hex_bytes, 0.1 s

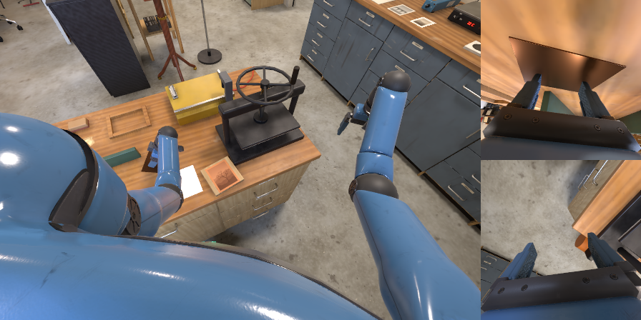R 428 597 470, 0 100 0, -94 0 35, 94. L -425 832 510, -57 82 1, -1 0 -100, 70. Camera 822, 0 86 51, 100 0 0

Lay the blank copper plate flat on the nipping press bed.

8008008008008008000007F486780A7B28047603E1
